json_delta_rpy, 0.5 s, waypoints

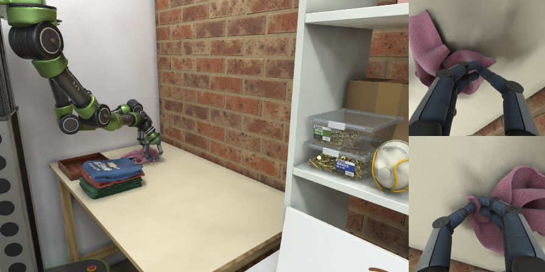R 529 178 19, 0 4 -100, -87 48 2, 5, tips 0 -11 146, 12 11 146, -12 12 147. L 513 321 63, -2 -8 -100, 78 62 -6, 0, tips 0 11 144, 12 -4 145, -12 -2 147. Base. Camera 196 -1382 587, 36 89 -27, 93 -38 0

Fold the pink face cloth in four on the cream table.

{"right": {"position": {"x": -3.2, "y": 1.1, "z": -2.2}, "rotation": {"roll": -0.1, "pitch": 0.0, "yaw": 0.0}, "grip": 0.00, "thumb": {"thumb_x": 0.0, "thumb_y": 1.1, "thumb_z": -0.7}, "index": {"index_x": 0.0, "index_y": -3.3, "index_z": 0.7}, "middle": {"middle_x": 0.0, "middle_y": -9.2, "middle_z": -0.3}}, "left": {"position": {"x": 0.2, "y": 0.1, "z": -0.1}, "thumb": {"thumb_x": 0.0, "thumb_y": -29.2, "thumb_z": -17.7}, "index": {"index_x": 0.0, "index_y": 21.2, "index_z": -12.3}, "middle": {"middle_x": 0.0, "middle_y": 24.6, "middle_z": -15.5}}, "base": {"forward": 0.1, "left": 0.1, "turn_left": 0.0}}
